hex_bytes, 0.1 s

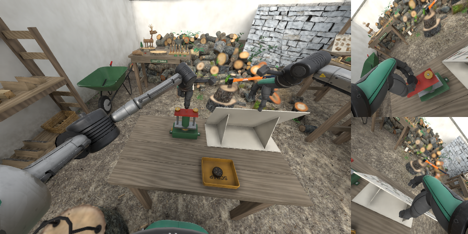R 364 305 440, 0 100 0, 11 0 99, 80, tips 15 0 125, 23 94 125, 6 94 125, -10 40 66, -22 39 60. L 61 360 510, 0 100 0, -10 -1 -99, 22, tips 15 -29 124, 24 -66 125, 6 -67 125, -10 -42 56, -22 -42 51. Base. Head 5 40. Camera 610, 0 67 74, 100 0 0

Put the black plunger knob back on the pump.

8008008008008008002A5800800800800800800800800800800800800800800800800800800800800800EC8800800800800800800800800800800800800800800800800800800800800
